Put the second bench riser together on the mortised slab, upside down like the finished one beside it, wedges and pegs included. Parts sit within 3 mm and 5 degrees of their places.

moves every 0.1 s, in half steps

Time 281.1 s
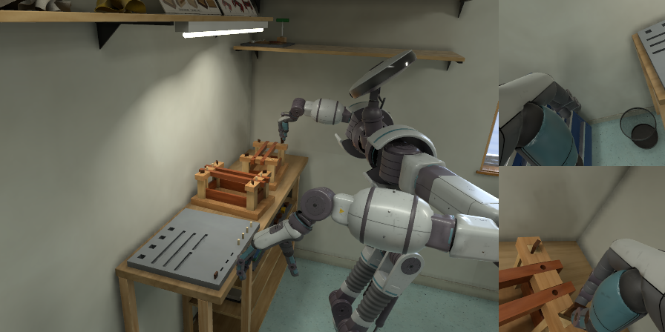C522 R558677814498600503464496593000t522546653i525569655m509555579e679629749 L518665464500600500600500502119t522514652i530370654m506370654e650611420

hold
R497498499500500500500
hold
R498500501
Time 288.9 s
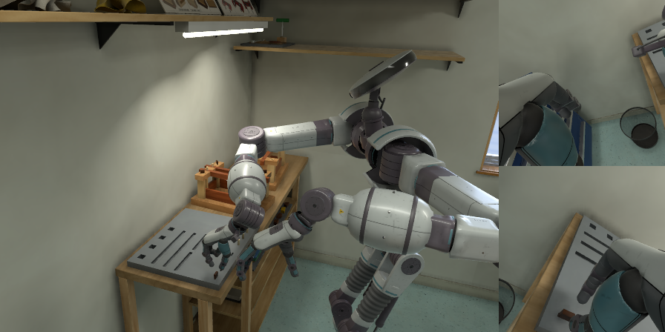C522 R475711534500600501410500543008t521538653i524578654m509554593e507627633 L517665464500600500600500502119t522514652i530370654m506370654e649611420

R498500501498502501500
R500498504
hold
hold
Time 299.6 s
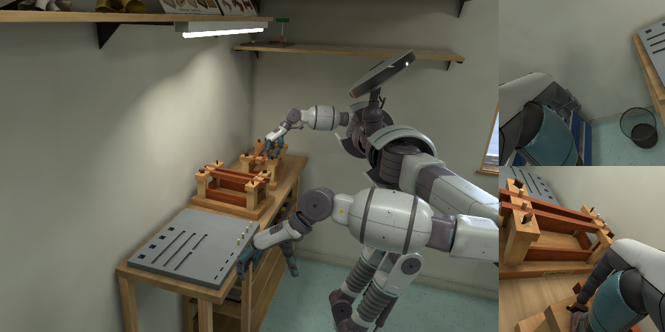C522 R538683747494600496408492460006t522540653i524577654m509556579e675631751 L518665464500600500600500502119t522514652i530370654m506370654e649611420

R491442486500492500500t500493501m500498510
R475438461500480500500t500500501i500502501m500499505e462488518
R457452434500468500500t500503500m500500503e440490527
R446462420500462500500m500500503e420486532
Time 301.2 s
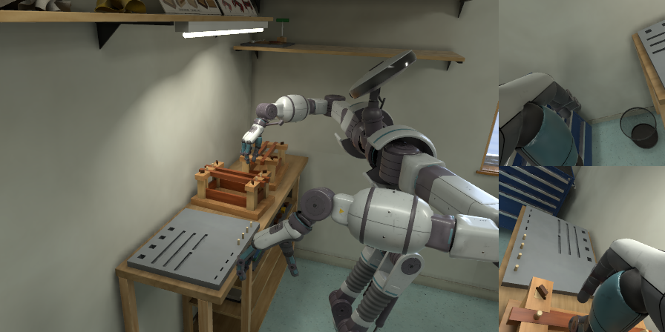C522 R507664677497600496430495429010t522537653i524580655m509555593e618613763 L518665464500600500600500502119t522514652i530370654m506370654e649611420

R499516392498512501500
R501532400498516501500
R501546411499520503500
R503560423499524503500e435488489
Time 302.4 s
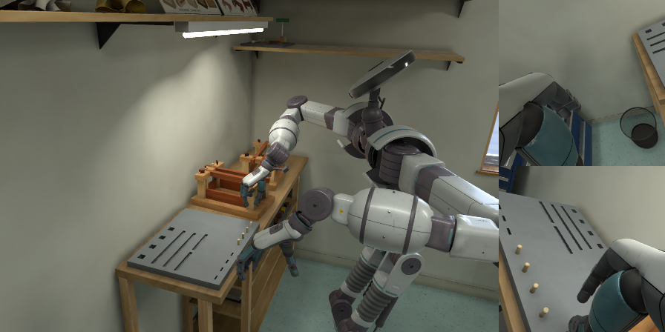C522 R508700632495600498405495471010t522537653i524580655m509555593e568616748 L518665464500600500600500502119t522514652i530370654m506370654e649611420

R505572446501526502500e409550440
R503548465501516502500
hold
hold
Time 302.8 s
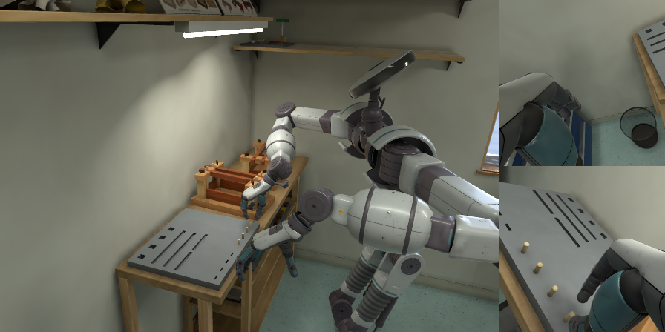C522 R509710624495600499402494483010t522537653i524580655m509555593e555623740 L517665464500600500600500502119t522514652i530370654m506370654e649611420

R504498503500500500500
R501502502
R498516501
R497528499t500501500i500497500
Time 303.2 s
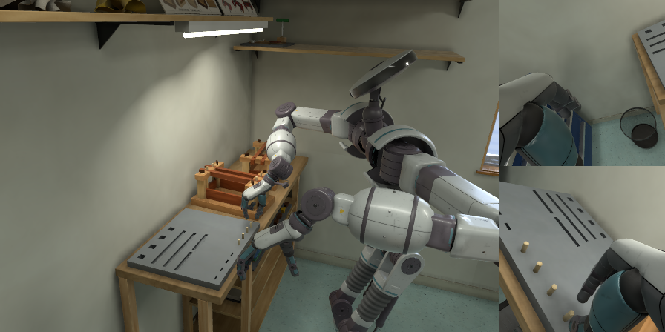C522 R509710625494600499402494483010t522537653i524580655m509555593e555624740 L518665464500600500600500502119t522514652i530370654m506370654e650611420

R500534500t500505500i500494500
R498532501i500494500
R499524503t500504500i501494500
R500512500t500504500i501494500
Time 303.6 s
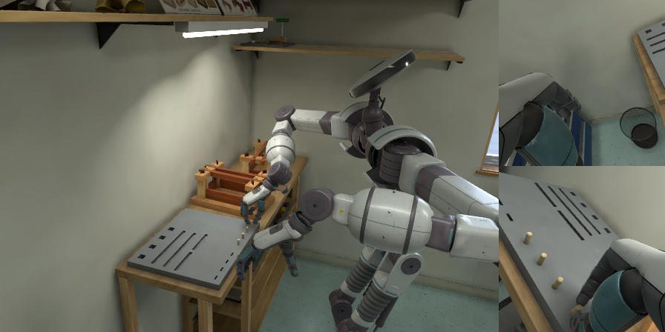C522 R509717625495600499402494483003t522541653i524573655m509555593e555627739 L518665464500600500600500502119t522514652i530370654m506370654e650611420

Rt500504500i501494500
Rt499504500i500495500
Rt500501500
Rt500504498i501493497m500500498
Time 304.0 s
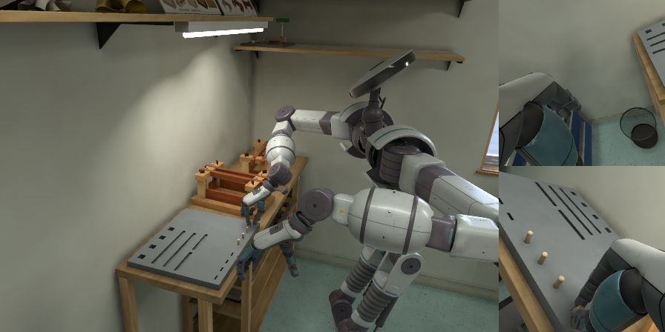C522 R509717625494600499402494483000t521543654i524570656m509555593e555628739 L518665464500600500600500502119t522514652i530370654m506370654e650611420

Rt501507497i502491496m500499496
Rt501507498
Rm500500496
R502496499m500500496
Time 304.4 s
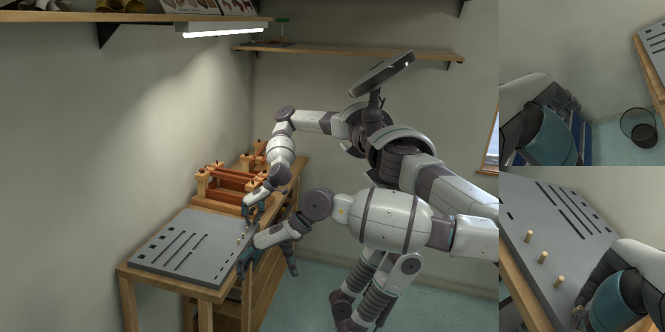C522 R509717625495600499402494483000t521544653i525570655m509554588e555628739 L517665464500600500600500502119t522514652i530370654m506370654e649611420

R500484500m500500496e496486500
R500472500m500500496
R500464500
R500464500m500500496
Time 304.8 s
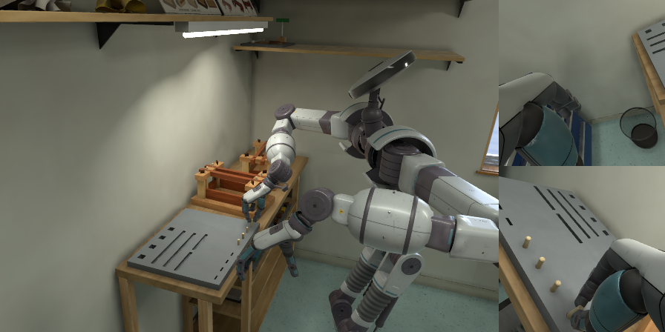C522 R509713625494600499402494482000t521544653i525569655m509554583e555625740 L517665464500600500600500502119t522514652i530370654m506370654e650611420

R501478502
Rm500501497
R500500500
hold
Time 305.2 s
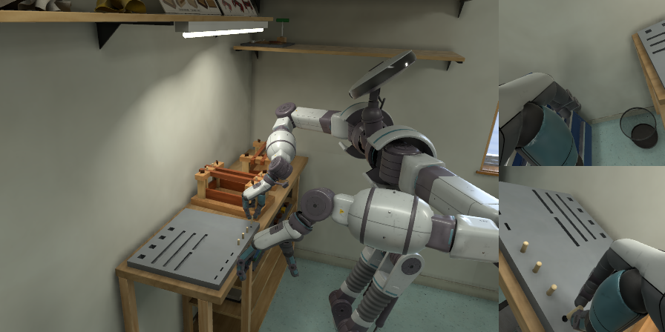C522 R509710625495600499402494483000t521544653i525569655m509555580e555624740 L518665464500600500600500502119t522514652i530370654m506370654e650611420

R498494505
R494464529500492500500
R491432555500484500500e579444553
R489412574500480500500
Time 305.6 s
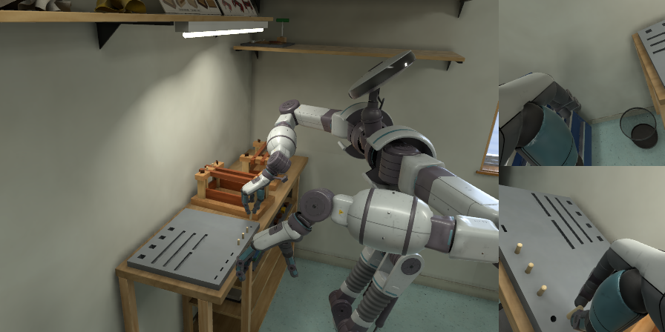C522 R508703630495600499403494477000t521544653i525569655m509555580e563618746 L517665464500600500600500502119t522514652i530370654m506370654e650611420

R488410577499480498500
R487414575499480498500
R485412574500480500500
R486412573502480499500
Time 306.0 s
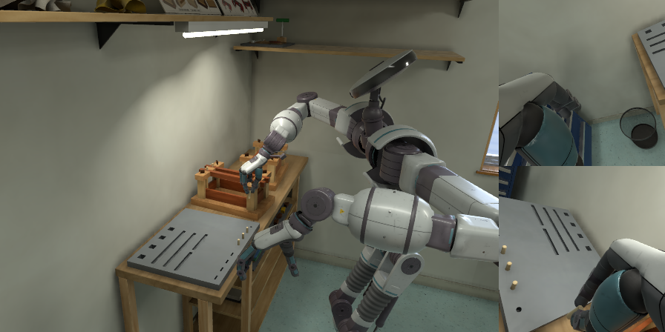C522 R505685646495600498407495463000t521544653i525569655m509555580e586610757 L518665464500600500600500502119t522514652i530370654m506370654e650611420

R486412573501480497500
R488412572499480498500t502507498i500493498m500501499
R487412575499480498500
R487412575502480499500
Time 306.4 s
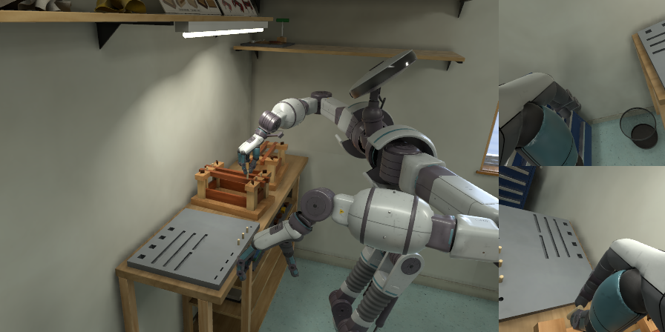C522 R503667660496600498413495450000t522544653i524569655m509556579e603609761 L518665464500600500600500502119t522514652i530370654m506370654e650611420

R486414573502480499500
R486420578501480497500
R486426582501482497500
R487440593501486497500
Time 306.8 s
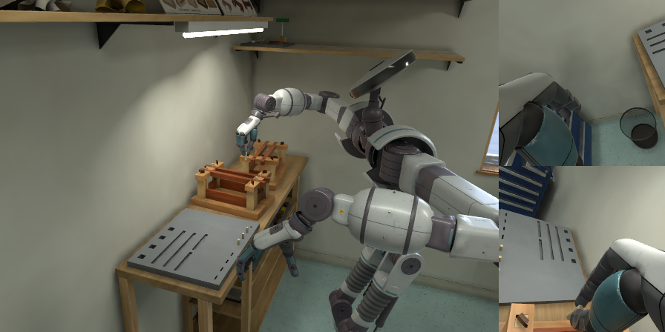C522 R501652674497600497420496440000t522544653i524570655m509556579e612609762 L518665464500600500600500502119t522514652i530370654m506370654e650611420

R487454602501488497500
R488474610
R488490613501496497500
R488500614
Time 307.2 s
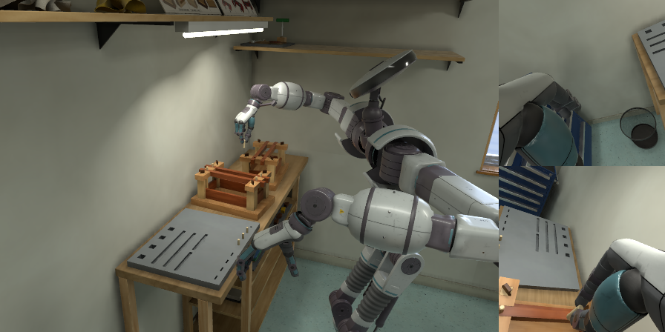C522 R498643698498600497425496434000t522544653i524570655m509556579e618610763 L518665464500600500600500502119t522514652i530370654m506370654e650611420

R488502614
R490502613504500498500e515510499
R493500614e511508499
R501502613e511508499
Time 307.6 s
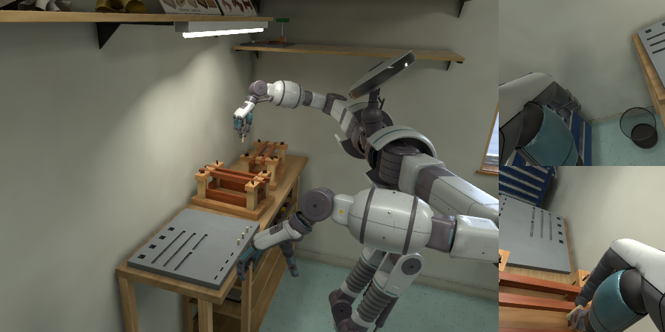C522 R496644719499600497425498433000t522544653i524570655m509556579e621612763 L518665464500600500600500502119t522514652i530370654m506370654e649611420

R507498612502498499500e513506500
R520504610e513510500 Le499502498
R528500609e518510500
R532498609504500498500e521506499
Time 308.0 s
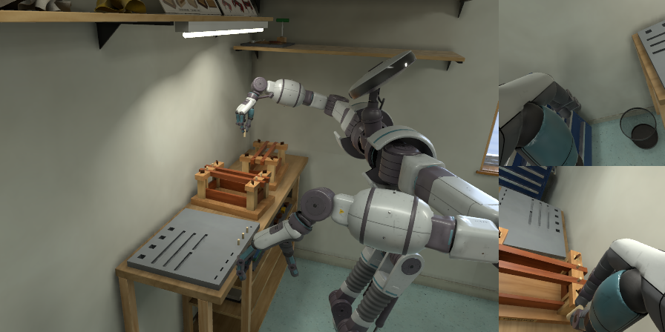C522 R499643745499600497426498433000t522544653i524570655m509556579e625614763 L517665464500600500600500502119t522514652i530370654m506370654e650612420

R537506609e515506499
R538502606e513508500
R540504605e511506499
R541512604504506498500e515506499
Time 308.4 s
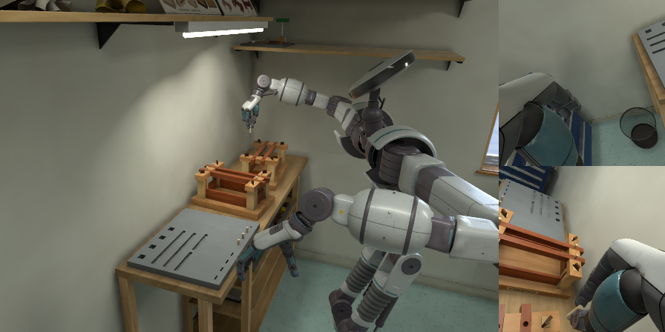C522 R507644767500600498426499432000t522544653i524570655m509556579e628615763 L518665464500600500600500502119t522514652i530370654m506370654e650612420

R540520603504510498500e517508498
R543536599503518496500e521512499
R543544595501522497500e525514497
R544550592502526499500e532516498
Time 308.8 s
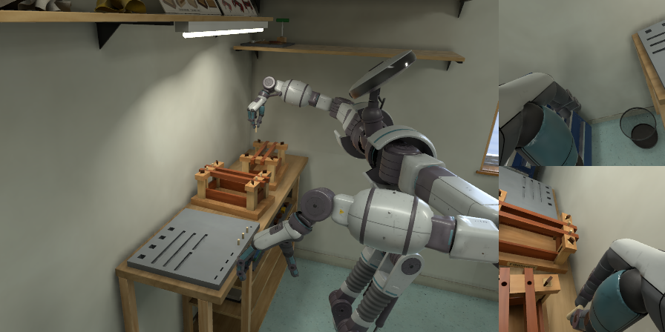C522 R514649785501600499421500439000t522544653i524570655m509556579e632618763 L518665464500600500600500502119t522514652i530370654m506370654e650612420

R542556588504528498500
R544560587504530498500
R542556587502530499500
R544558587502530499500
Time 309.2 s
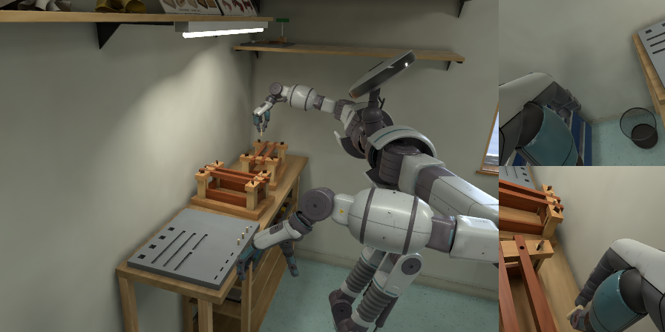C522 R524662806502600499409501459000t522544653i524570655m509556579e638620762 L518665464500600500600500502119t522514652i530370654m506370654e650612420

R543558586504530498500e518512496 Le502500499
R536558571504524498500e514510498
R524552550502518499500e509506500
R513536527e504504500
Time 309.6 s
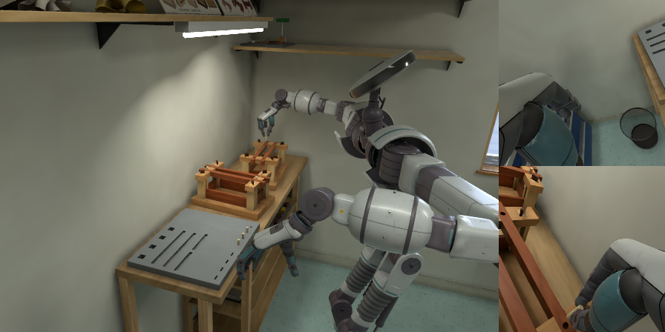C522 R531674821503600499403502475000t522544653i524570655m509556579e641621762 L518665464500600500600500502119t522514652i530370654m506370654e650612420

R504518509
R498504501503500501500
R499500498
hold
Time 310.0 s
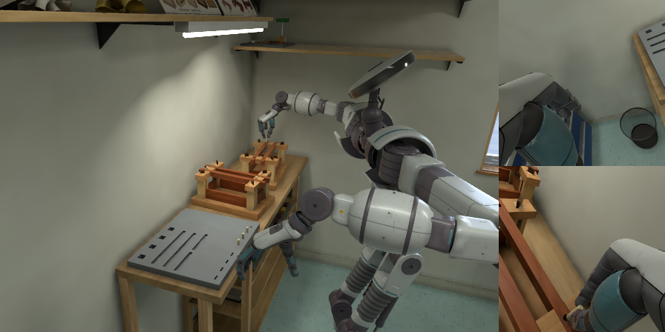C522 R532676822503600500403502476000t522544653i524570655m509556579e641622762 L517665464500600500600500502119t522514652i530370654m506370654e650612420

hold
R500504500
R500510500498500501500
R500514500
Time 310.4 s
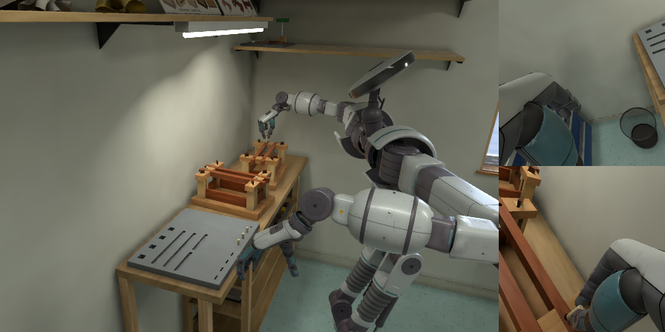C522 R532677822502600499403502476000t522544653i524570655m509556579e641622762 L518665464500600500600500502119t522514652i530370654m506370654e650612420

R500514500
R499510498
hold
hold
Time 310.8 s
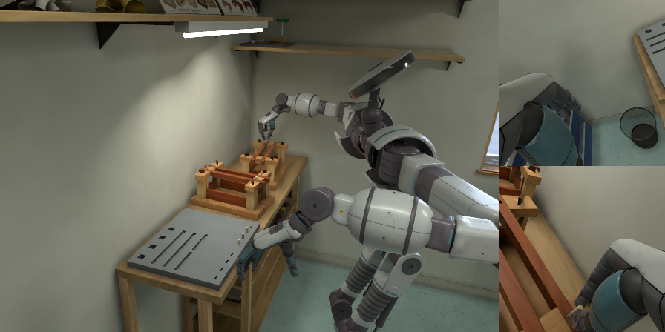C522 R532679822502600499403502476000t522544653i524570655m509556579e641622762 L518665464500600500600500502119t522514652i530370654m506370654e650612420

hold
R500508500
R500518500t500505499i501494499
R501524502t500502500i500498500
R501524502498502501500t500499500i500500499
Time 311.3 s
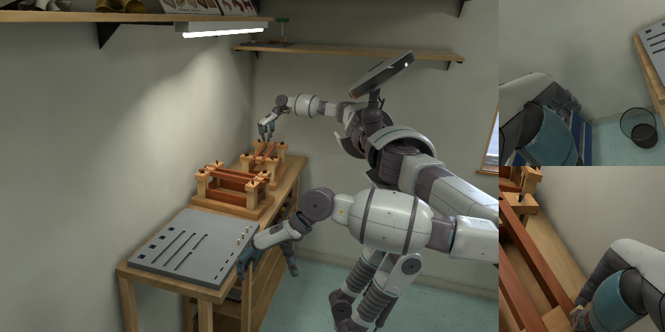C522 R532681821502600499403502476000t522544653i524570656m509556579e641622762 L518665464500600500600500502119t522514652i530370654m506370654e650612420

Ri500501500
R500506500t500499500i500501500
Ri500502500
Rt500497500i499504500
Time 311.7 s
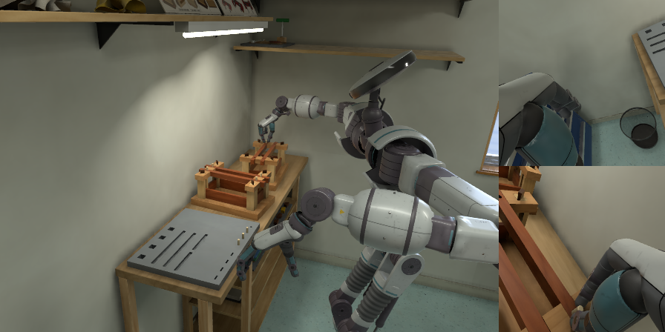C522 R532683822501600498403501477001t522542653i524570655m509556579e641622762 L518665464500600500600500502119t522514652i530370654m506370654e649612420

Rt501495499i499509499m500498503
Rt500495500i499510500m500499504
Rt500498500i499510500m500499509
Ri499508501m500501506
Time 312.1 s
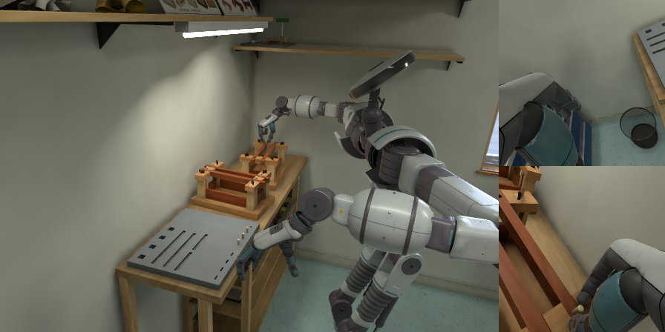C522 R532684822502600498403501477008t522537653i524577654m509555584e641622762 L518665464500600500600500502119t522514652i530370654m506370654e649612420

Ri499505501m500500509
R498502501t500504499i500498500m500500505
Rt500508498i500494499m500499500
R500498500t500499500i500501500m500500502
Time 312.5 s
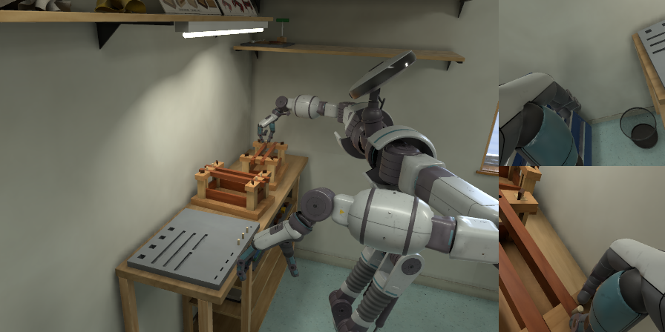C522 R532684822502600498403501477005t522541652i524577654m509555591e641622762 L518665464500600500600500502119t522514652i530370654m506370654e650612420

R499472494500498500500i500502501
R494444483500496500500t499494501i499504501
R481438451500490500500t500497501i500501501e509502500
R469454417500484500500e513508498
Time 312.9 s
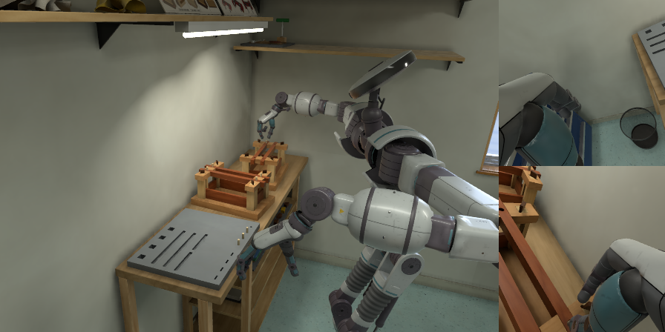C522 R530675817502600498403501474010t521537653i523580655m509555593e642622762 L518665464500600500600500502119t522514652i530370654m506370654e650612420

R461468397498480501500
R461474390498478501500
R461476390498478501500
R461476390498478501500e499502503
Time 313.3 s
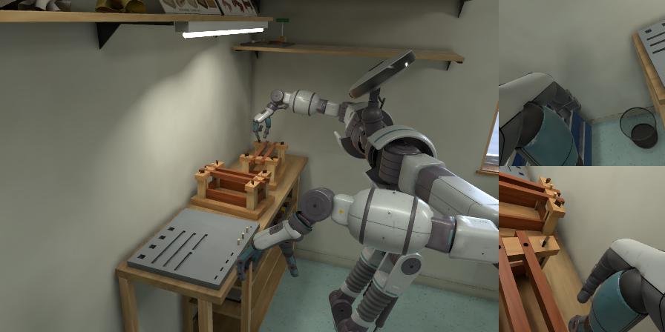C522 R523669796501600499408501460010t521536654i524580655m509555593e644622761 L517665464500600500600500502119t522514652i530370654m506370654e649612420

R462478389496480502500e492502502
R462480389496482502500e490500503
R463484387498486501500
R465488386498490501500
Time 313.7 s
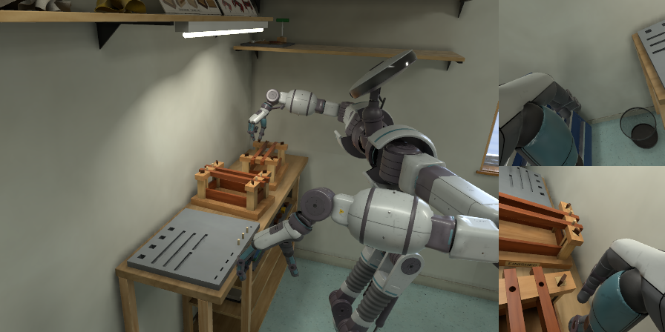C522 R515665773501600499414500449010t521536654i524580655m509555593e642622762 L518665464500600500600500502119t522514652i530370654m506370654e649611420

R465492386
R468496387496498502500e490496503
R469500384e486498502
R470500386e482494504
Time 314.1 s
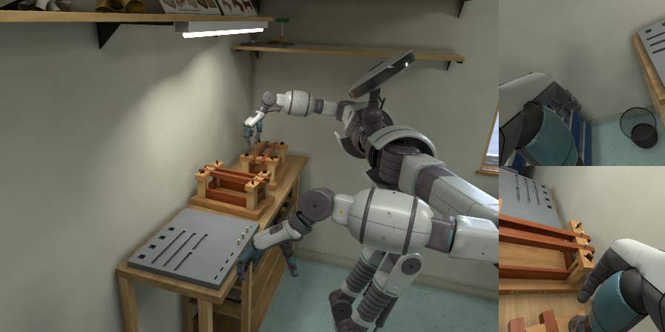C522 R509664749500600498415499447010t521536654i524580655m509555593e640621762 L518665464500600500600500502119t522514652i530370654m506370654e649612420

R470498386499500503500e478490504
R471500385e472488502
R477502382e470490503
R481498383497502504500
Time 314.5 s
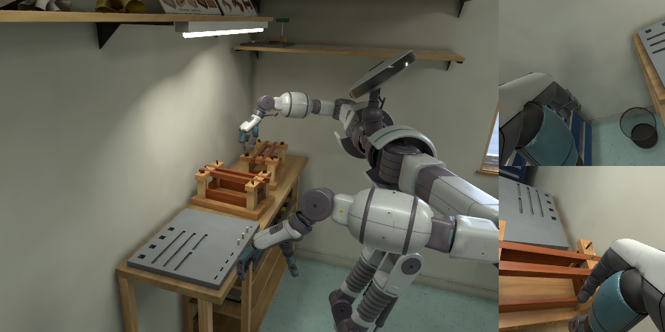C522 R504664728500600499415499447010t521536654i524579655m509555593e634618763 L518665464500600500600500502119t522514652i530370654m506370654e649612420

R488500384
R495500383
R498500381
R498500381
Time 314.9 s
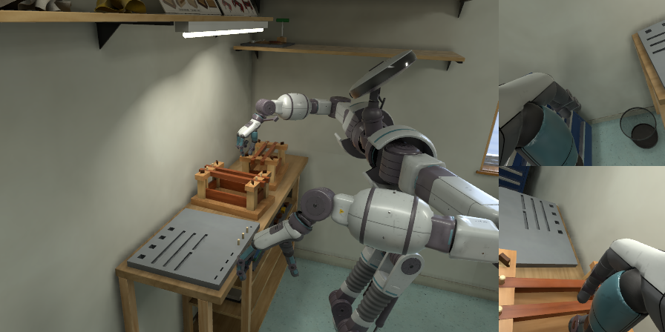C522 R502664701498600498415498448010t522536654i524579655m509555593e627615763 L518665464500600500600500502119t522514652i530370654m506370654e649612420

R498500381499502503500
R498502381
R501510386499504503500
R501522391498504501500
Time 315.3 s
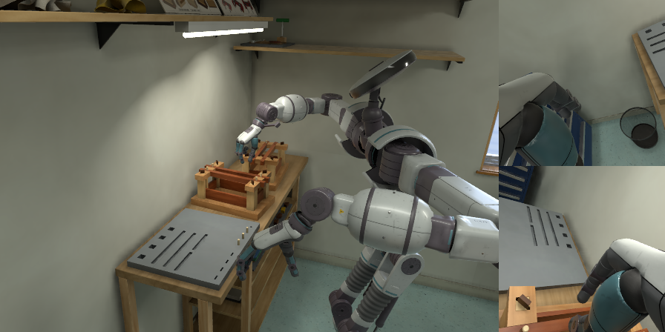C522 R502664677497600498414497450010t522536654i524579655m509555593e614611763 L518665464500600500600500502119t522514652i530370654m506370654e649612420

R502536399498508501500e428480493
R502546408498510501500
R502552417499512503500
R505560422500512500500
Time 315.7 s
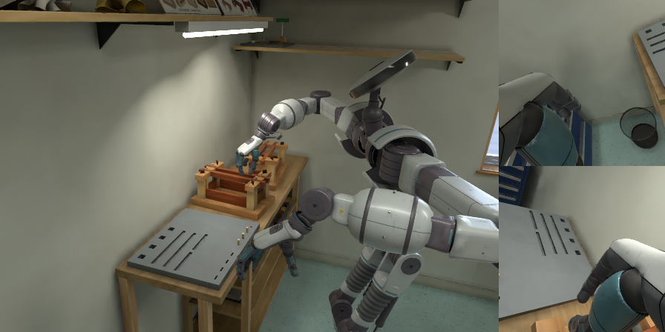C522 R502671659496600498411496455010t522536654i524579655m509555593e598608760 L517665464500600500600500502119t522514652i530370654m506370654e649611420

R506562424500514500500
R504562425498514501500e411500472
R503562423499514503500e403504465
R503560423501514502500
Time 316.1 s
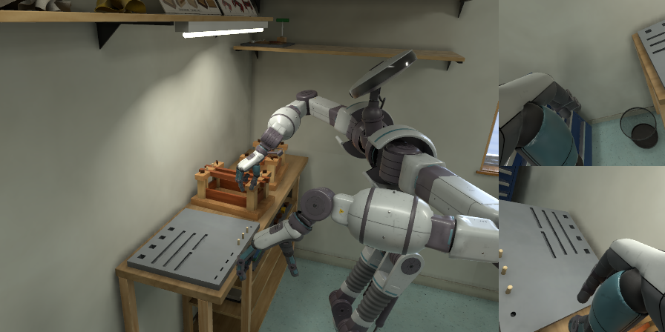C522 R503685642496600498407495465010t522536654i524579655m509555593e580608754 L518665464500600500600500502119t522514652i530370654m506370654e649611420

R506562424500514500500
R504562425498512501500
R504562425499512503500e402536439
R504562425501514502500e400540430
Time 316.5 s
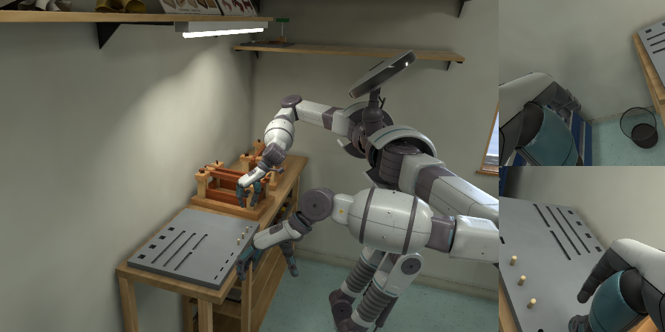C522 R504698626495600498404495474010t522536654i524579655m509555593e559614743 L518665464500600500600500502119t522514652i530370654m506370654e649611420

R504562425500514500500e406548425
R505560427500514500500e415550425
R505540451
hold
